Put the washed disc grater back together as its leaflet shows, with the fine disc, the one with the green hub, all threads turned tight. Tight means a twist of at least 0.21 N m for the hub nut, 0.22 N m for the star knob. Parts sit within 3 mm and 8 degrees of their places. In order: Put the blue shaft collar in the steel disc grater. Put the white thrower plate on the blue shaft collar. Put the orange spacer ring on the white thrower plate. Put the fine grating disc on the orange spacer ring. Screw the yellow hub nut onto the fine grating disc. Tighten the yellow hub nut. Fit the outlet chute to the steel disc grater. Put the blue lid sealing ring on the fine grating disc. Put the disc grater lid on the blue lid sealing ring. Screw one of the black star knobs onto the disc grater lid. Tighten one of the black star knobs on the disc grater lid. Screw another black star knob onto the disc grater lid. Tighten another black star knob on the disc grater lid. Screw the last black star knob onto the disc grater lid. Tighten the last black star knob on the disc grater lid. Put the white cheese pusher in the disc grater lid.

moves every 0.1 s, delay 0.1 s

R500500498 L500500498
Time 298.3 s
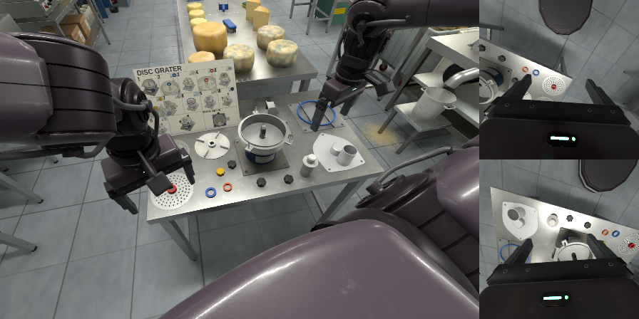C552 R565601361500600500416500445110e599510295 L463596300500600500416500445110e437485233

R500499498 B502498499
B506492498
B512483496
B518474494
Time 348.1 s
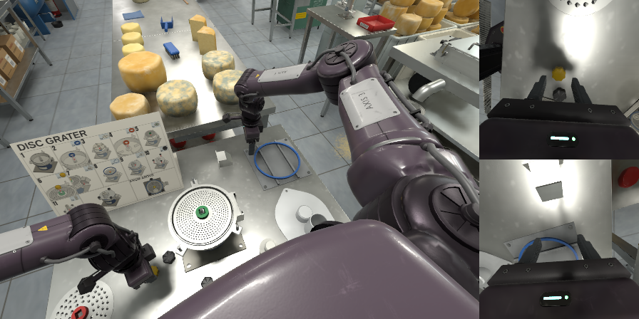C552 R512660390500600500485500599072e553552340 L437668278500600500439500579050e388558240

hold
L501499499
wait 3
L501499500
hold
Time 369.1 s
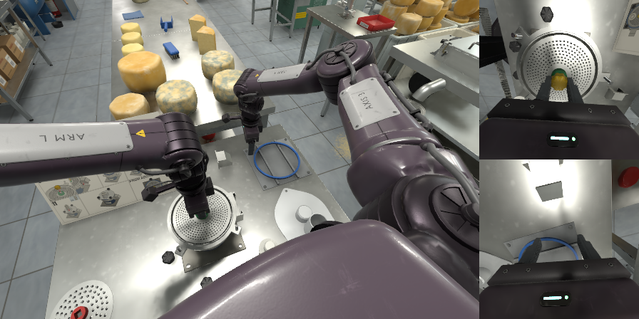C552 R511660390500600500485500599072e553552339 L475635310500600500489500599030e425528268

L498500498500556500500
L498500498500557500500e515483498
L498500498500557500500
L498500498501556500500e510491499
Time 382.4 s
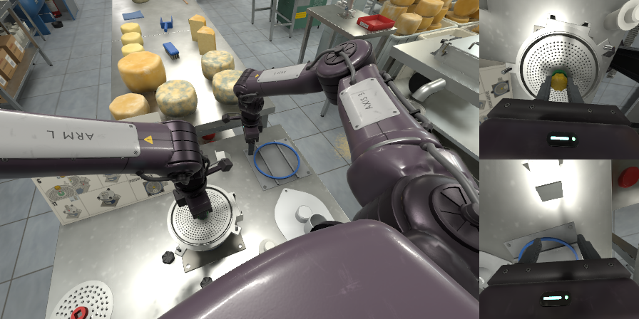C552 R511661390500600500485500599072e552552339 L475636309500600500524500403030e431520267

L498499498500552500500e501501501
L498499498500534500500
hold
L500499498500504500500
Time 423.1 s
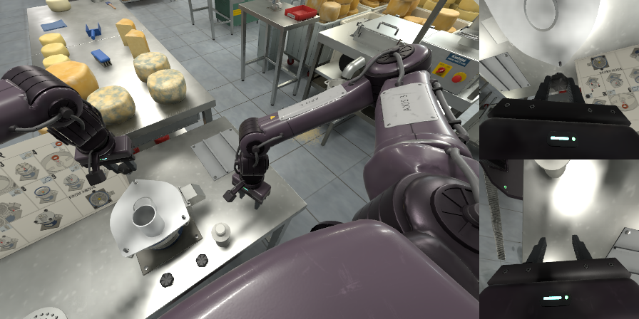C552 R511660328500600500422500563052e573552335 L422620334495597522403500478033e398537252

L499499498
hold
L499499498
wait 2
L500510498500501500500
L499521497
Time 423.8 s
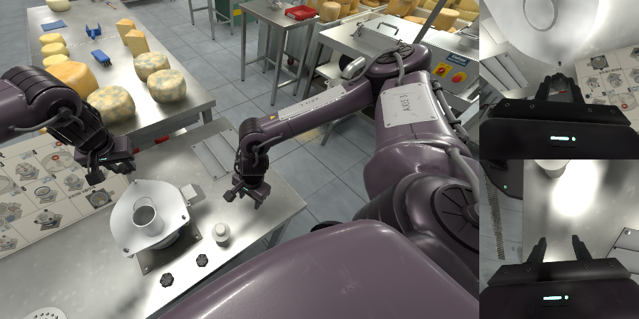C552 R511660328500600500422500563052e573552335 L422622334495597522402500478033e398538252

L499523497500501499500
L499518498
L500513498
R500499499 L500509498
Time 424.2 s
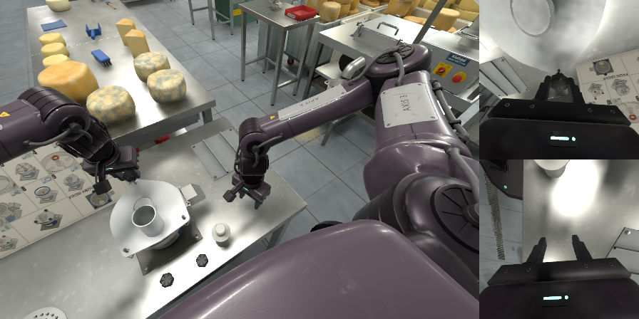C552 R511660328500600500422500563052e573552335 L422631333496598522402500479033e397543252

L500508498
L500508498
L500504499
hold
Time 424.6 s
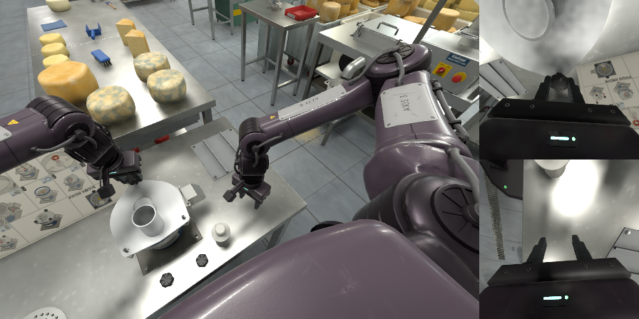C552 R511660329500600500422500563052e573552335 L422633333496597522402500479033e397545253

hold
L500501499500523500500e499494498
L500501499500547500500
L500501499500555500500
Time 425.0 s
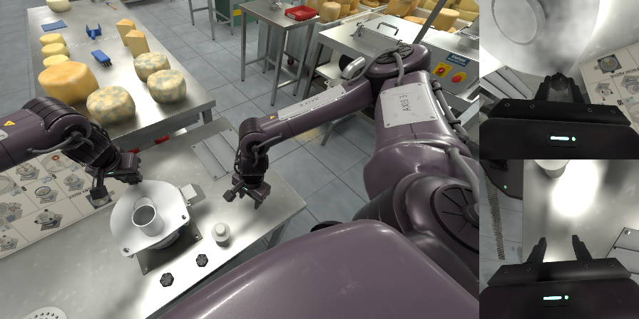C552 R510660329500600500422500563052e573552335 L422634334503597522401501513033e396542251

L500501498500556500500e505491504
L501502498500556500500
L501502498500556500500
L501502498501556500500e523490520
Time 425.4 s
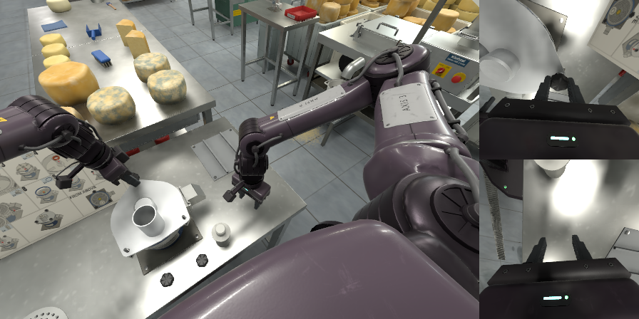C552 R510661329500600500422500563052e573552335 L422634333517597514435501576033e398539253

L501502498500556500500
L501502498500556500500
L500502497500556500500
L500502497500556500500e536507525
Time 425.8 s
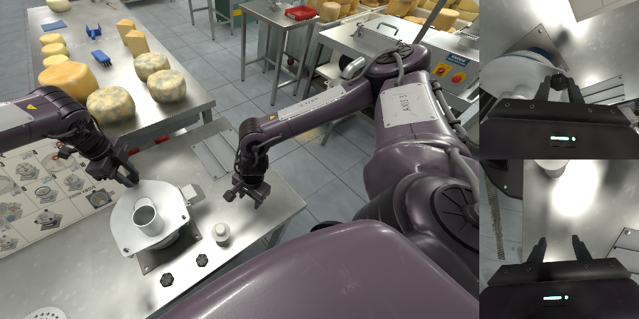C552 R510660329500600500422500563052e573552335 L422634333522597494525500597033e413534264

L499502497500555500500e534515523
L500502497500552500500e534519521
L500502497500548500500
L500502498500547500500e529515514
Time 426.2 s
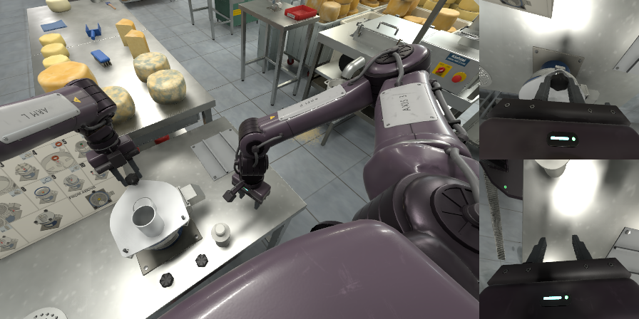C552 R510660328500600500422500563052e573552335 L422634333512597480586500551033e426538272

L499502498500548500500e527520512
L499502498500550499500e519514508
L499502498500552500500e511499503
L499502498500555500500e503494500
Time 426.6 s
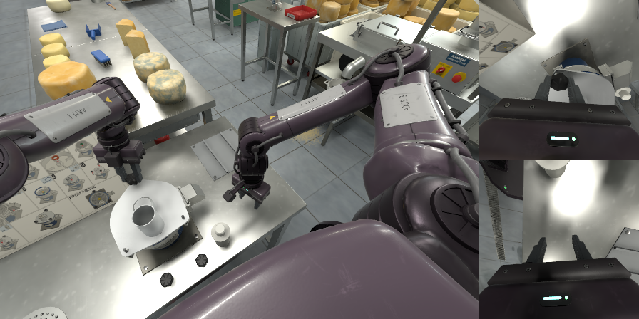C552 R510660329500600500422500563052e572552335 L421634333495597478598500479033e434540275

L499502498500556499500e493494497
L499502498500556499500e485492494
L499502498500556499500e479491491
L499502498500555499500e478491490
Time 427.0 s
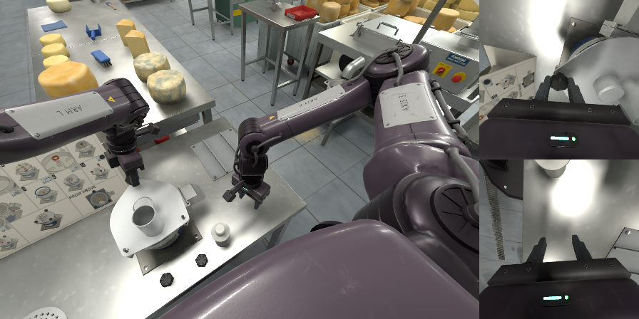C552 R510660329500600500422500563052e572552335 L421634333480597489549500413033e427535272

L499502499500555499500e476492488
L499502499500547500514
L500502499500526500500
hold
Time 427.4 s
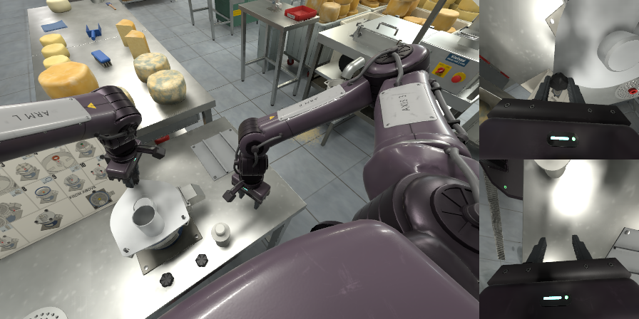C552 R510660329500600500422500563052e573552336 L422634333477597503487500401040e420530267

hold
L500498498500500500500
hold
hold
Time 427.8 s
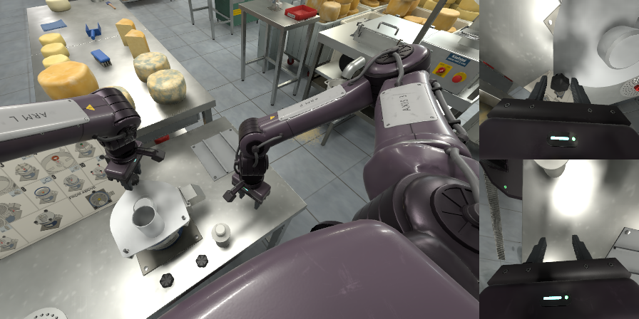C552 R510660328500600500422500563052e573552335 L422634333478597503486500401047e420530267

hold
hold
L500500498500488493500
L500501498500476487500
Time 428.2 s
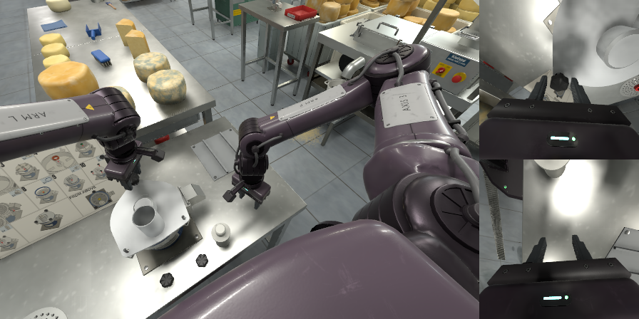C552 R510660328500600500422500563052e573552335 L422634333481598501493500400047e419531266

L499501498501472485500
L500501498502470486500
L500500498502460492500
L501499498501450497500
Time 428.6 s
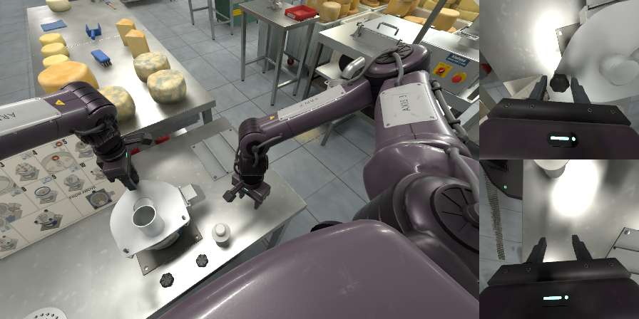C552 R511660328500600500422500563052e573552335 L422635333500600499543500410047e412537264

L501499499501445500500
L500499498500444500500
L500500497500444500500e500511502
L499500498500443500500e502504502
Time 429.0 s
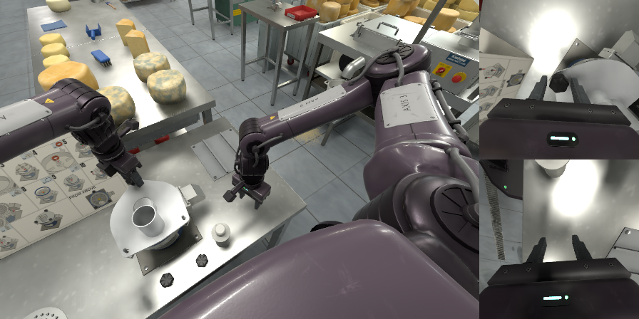C552 R510660328500600500422500563052e573552335 L422635333500600500596500472047e409543263

L500499498500443500500e503501502
L500499498500444500500e503500502
L501499498500444501500e504501503
L500499499500443501500e504501503
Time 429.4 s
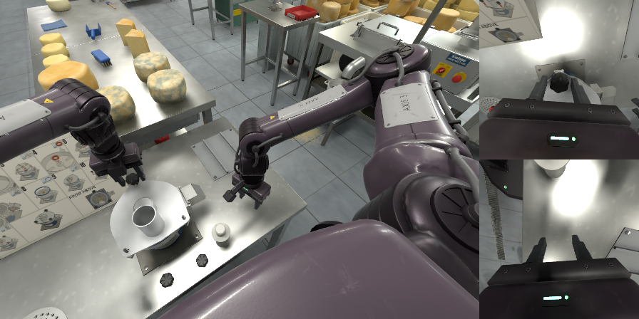C552 R511660328500600500422500563052e573552335 L422635333500600500584500554047e409542263

L500500498500443500500e502504502
L500499498500444500500e502504502
L500499498500444500500e501503501
L500499498500443500500e503500502
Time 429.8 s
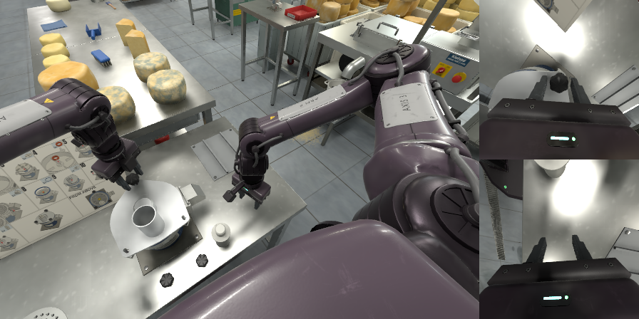C552 R511660328500600500422500563052e573552335 L422635333500600500515500599047e409543263

L499500498500443500500e503500502
L500499498500444500500e502503502
L500499498500444500500e502504502
L499500498500443500500e504500503
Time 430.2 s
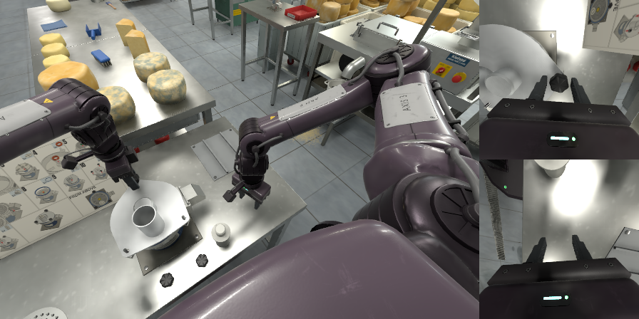C552 R510661328500600500422500563052e573552335 L422635333500600500435500576047e409543263

L499500498500443500500e504500503
L500499498500447500460e504500503
L501499498500467500460
L501499498500489500460
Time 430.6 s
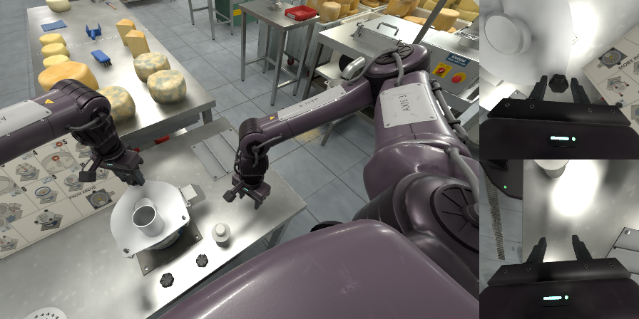C552 R511661328500600500422500563052e573552335 L422635333500600500401500515047e409543263

L500499498
L499499498500500500461
hold
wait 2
L500499498500524500500
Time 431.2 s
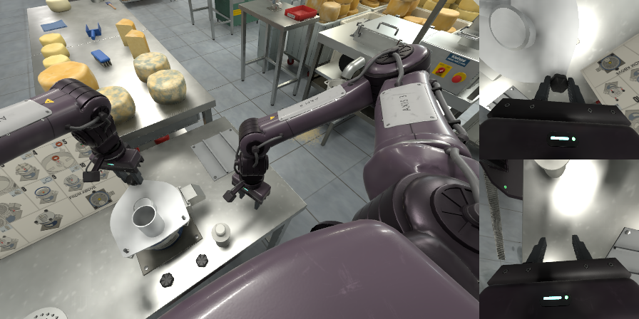C552 R510660328500600500422500563052e573552335 L422635333500600500401500513033e409543263

L500499498500548500500
L500499498500556500500
L500499498500556500500
L500499498500556500500e510485503
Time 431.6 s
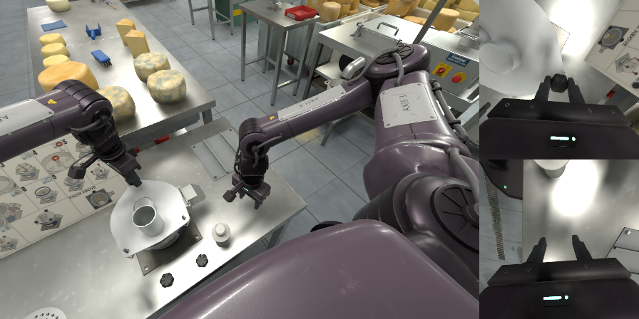C552 R510660328500600500422500563052e573552335 L422635333500600500431500572033e411538263

L500499498500556500500
L500499498500556500500e506496503
L500499498500557499500e502502502
L500499498500557499500e502503502
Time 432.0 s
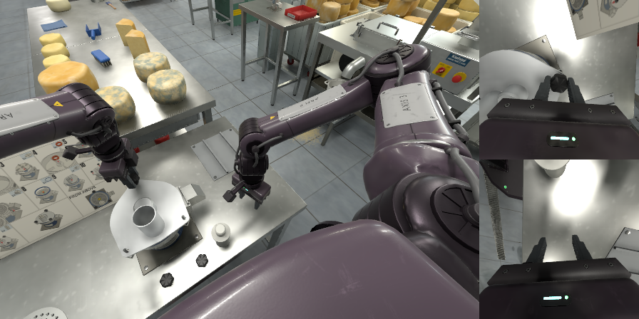C552 R510660328500600500422500563052e573552335 L422635333500600500509500600033e413534264

L500499498500556500500e503501502
L500499498500556500500e502502502
L500499498500556500500e502503502
L500499498500556499500e502503502
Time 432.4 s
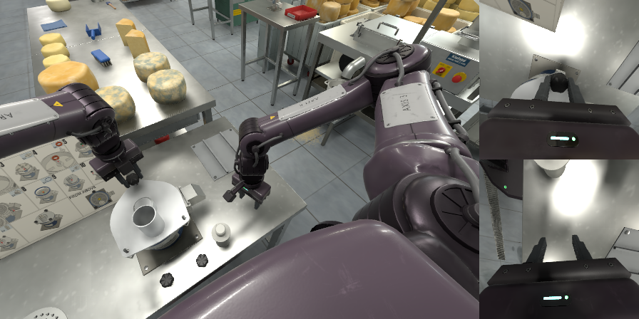C552 R511660328500600500422500563052e573552335 L422635333500600500581500559033e413534264

L500499498500557499500e502503502
L500499498500557500500e502502502
L500499498500556500500e502502502
L500499498500556499500e502502502
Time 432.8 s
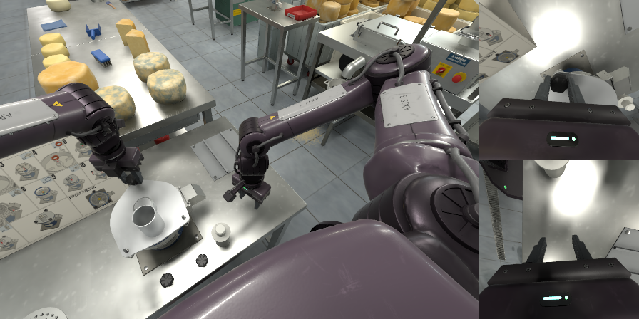C552 R511660328500600500422500563052e573552335 L422635333500600500597500478033e413534264

L500499498500557499500e503503503
L500499498500557500500e503503503
L500499498500556500500e503502503
L500499498500556500500
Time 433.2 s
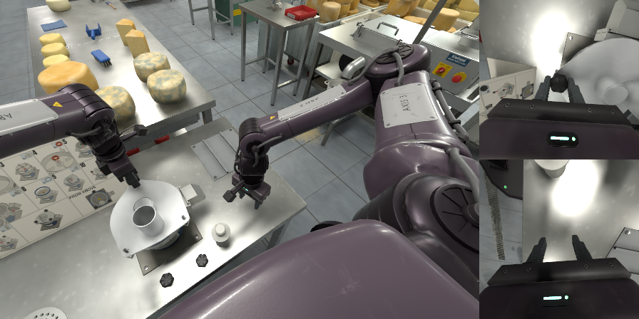C552 R511660328500600500422500563052e573552335 L422635333500600500547500412033e413534264

L500499498500553500514
L500499498499533500500
L500499498499512500500
hold
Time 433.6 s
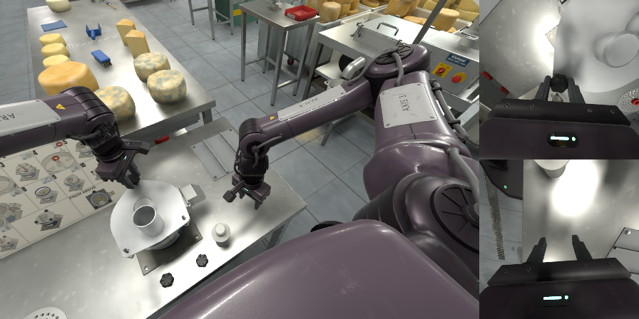C552 R510661328500600500422500563052e573552335 L422635333500600500488500401036e415531264

hold
hold
hold
hold
L500500498501476500500
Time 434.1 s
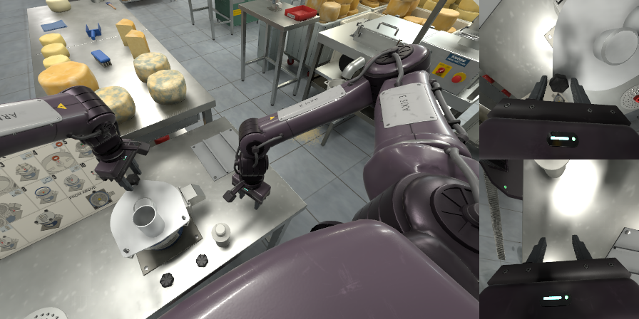C552 R510661328500600500422500563052e573552335 L422635333500600499487499401047e415531264

L500500498501453500500
L499499498500445500500
L499499498500444500500
L500499499500444500500
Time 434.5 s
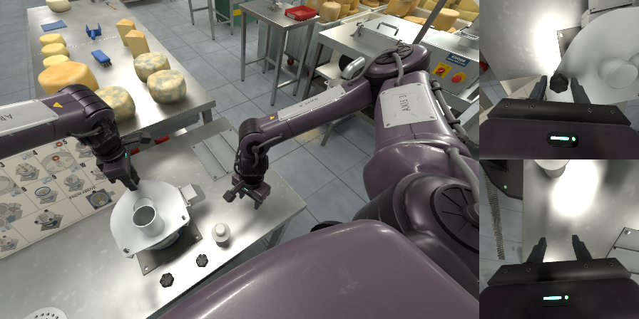C552 R510661328500600500422500563052e573552335 L422635333500600500551500414047e411537263

L501500498500445500500
L500500498500444500500
L500499498500444500500
L500499498500444500500e500507501
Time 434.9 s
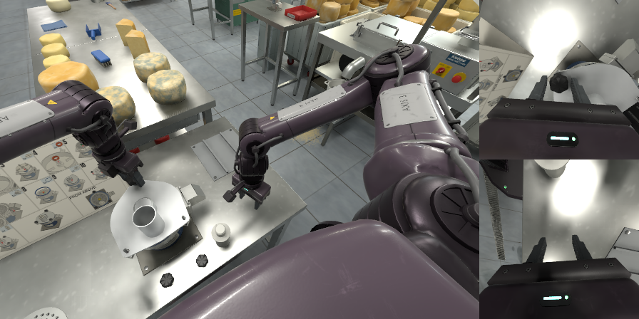C552 R510661328500600500422500563052e573552335 L422635333500600500598500482047e409543263

L500499498500445500500e503500502
L500499498500445500500
L500499498500444500500e502504502
L499500498500444500500e503499502
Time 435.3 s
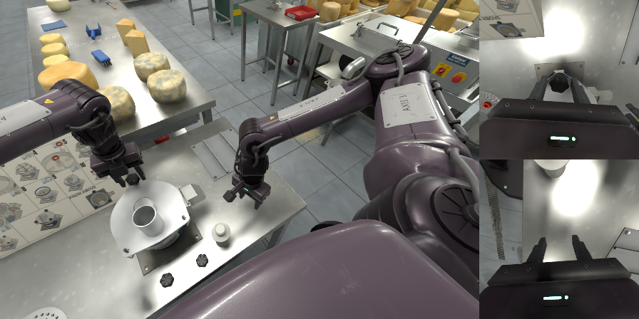C552 R511660328500600500422500563052e573552335 L422635333500600500579500561047e409544263

L500499499500445500500e503499502
L500499498500444500500e504501503
L500499498500444501500e504501503
L500500498500444500500e504500503
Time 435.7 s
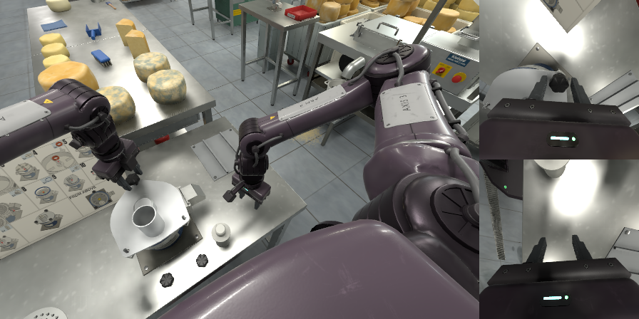C552 R511660328500600500422500563052e573552335 L422635333500600500506500600047e409543263

L500499498500444500500e504501503
L500499498500444500500e504501503
L500499498500444500500
L500499498500445500500e502504502
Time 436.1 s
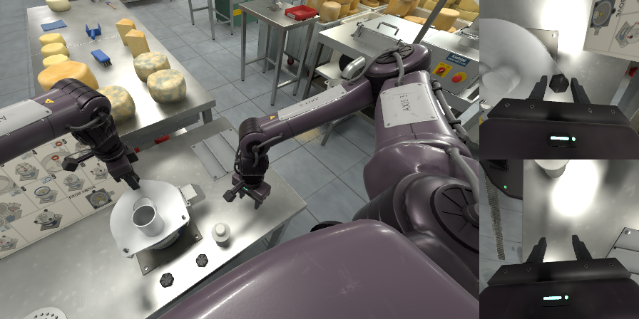C552 R511660328500600500422500563052e573552335 L422635333500600500429500571047e409543263

L499500498500445500500e504500503
L500499499500444500500e503499502
L500499498500444500500e501502501
L500499498500444500500e501502501
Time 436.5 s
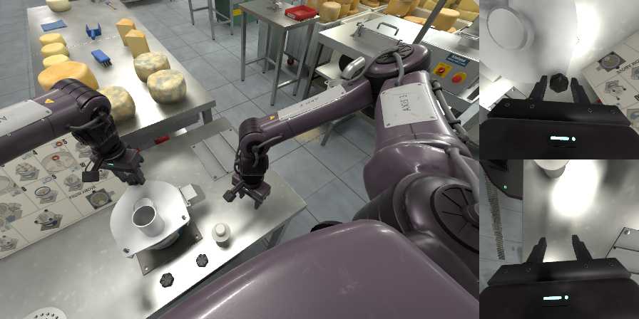C552 R511660328500600500422500563052e573552335 L422635333500600500400500494047e409543263

L500500498500448500460
L500500498500468500460e502505502
L500500498500489500460
L499498498500498500500
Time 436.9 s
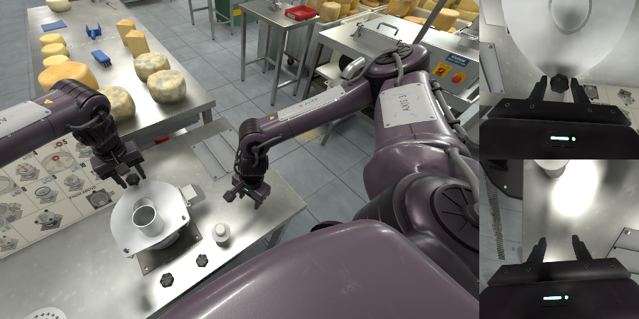C552 R511661328500600500422500563052e573552335 L422635333500600500421500439042e409544263

L500499498500500500465
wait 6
L501499498
hold
hold
L501499498500523500500
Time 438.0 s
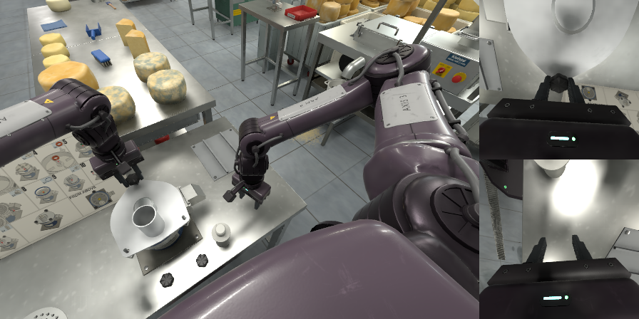C552 R511660328500600500422500563052e573552335 L422635333500600500421500439033e409544263

L501499498500547500500
L501499498500555500500e507488503
L501499498500556499500
L500499498500556499500e509486503
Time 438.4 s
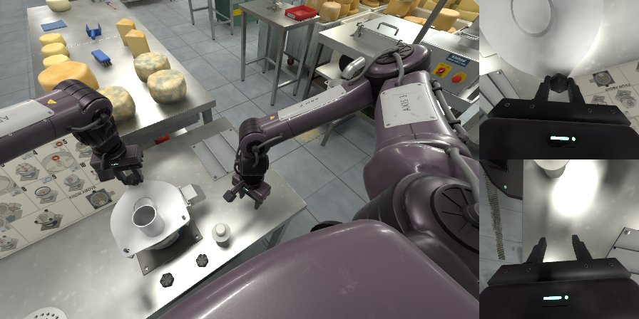C552 R511661328500600500422500563052e573552335 L422635333500600500400500500033e411539263

L500499498500556500500
L500499498500556500500
L500499498500555499500e503500502
L500499498500555500500
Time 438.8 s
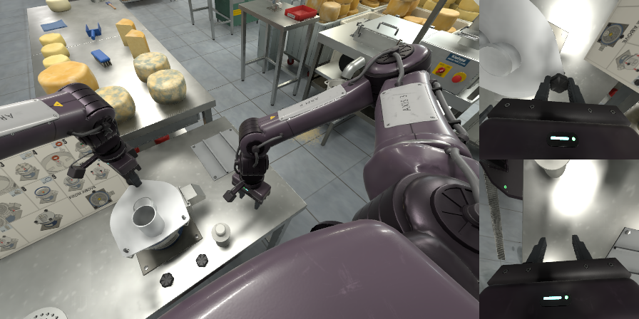C552 R511660328500600500422500563052e573552335 L422635333500600500434500575033e413534264

L500499498500556500500e503501502
L500499498500556500500e501504502
L500499498500556500500e501504502
L500499498500556500500e502502502
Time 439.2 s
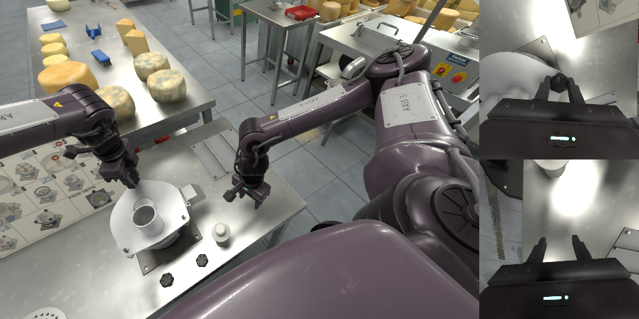C552 R511660328500600500422500563052e573552335 L422635333500600500512500599033e413534264

L500499498500556500500e503503503
L500499498500556500500e503503503
L500499498500556500500e503503503
L500499498500556500500e503503503
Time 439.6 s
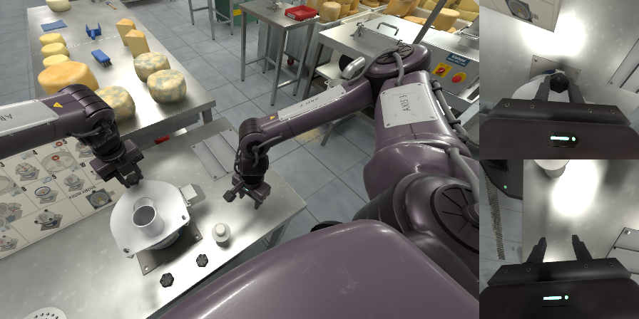C552 R511660328500600500422500563052e573552335 L422635333500600500582500557033e413534264

L500499498500556500500e503503503
L500499498500556500500e504503504
L500499498500555500500e504501503
L500499498500556500500e504501503
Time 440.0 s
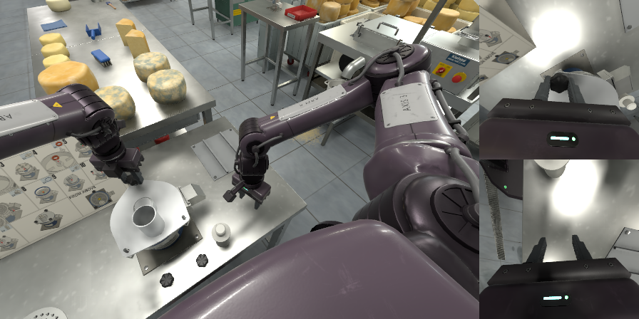C552 R511660328500600500422500563052e573552335 L422635333500600500597500476033e413534264

L501499498500556500500e503503503
L501499498500556500500e503503503
L501499498500556500500e503503503
L501499498500556500500
